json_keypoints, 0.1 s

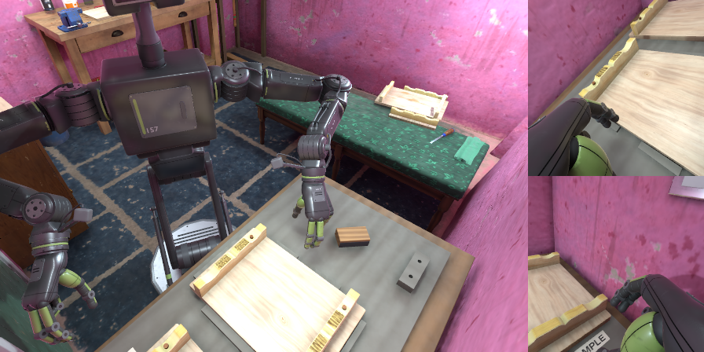R 563 -242 178, 41 30 -86, 84 -50 23, 56, tips 15 11 124, 23 82 125, 7 82 126, -10 40 66, -22 39 60. L 462 286 111, -3 -19 -98, -100 1 2, 87, tips 15 4 125, 24 -98 126, 7 -98 125, -10 -40 66, -21 -39 59. Base. Camera 910 17 797, -68 24 -69, 32 95 1
{"right": {"points": [513.4, -278.0, 281.2, 531.4, -223.2, 169.5, 594.6, -261.1, 186.6], "thumb": [15.0, 11.4, 124.5], "index": [23.5, 82.0, 125.4], "middle": [6.7, 82.0, 125.7], "ring": [-10.0, 40.0, 65.7], "little": [-21.6, 38.7, 59.5]}, "left": {"points": [465.1, 308.5, 229.1, 408.5, 286.2, 112.5, 515.7, 284.9, 110.1], "thumb": [15.0, 4.4, 124.6], "index": [23.9, -97.9, 125.7], "middle": [6.7, -97.8, 125.4], "ring": [-10.0, -39.8, 65.9], "little": [-21.1, -39.4, 59.2]}, "base": [0.0, 0.0, 0.000]}

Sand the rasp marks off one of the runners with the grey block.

{"right": {"points": [513.4, -278.1, 281.0, 531.2, -223.1, 169.2, 594.7, -261.2, 186.3], "thumb": [15.2, 11.2, 124.5], "index": [23.6, 82.4, 125.6], "middle": [6.7, 81.9, 125.8], "ring": [-10.0, 40.0, 65.9], "little": [-21.6, 39.2, 59.7]}, "left": {"points": [478.5, 367.2, 230.9, 419.9, 338.9, 116.6, 527.4, 330.8, 114.3], "thumb": [14.9, 4.2, 124.7], "index": [23.8, -98.1, 125.7], "middle": [6.6, -98.0, 125.4], "ring": [-10.0, -40.6, 65.1], "little": [-21.6, -39.5, 58.8]}}
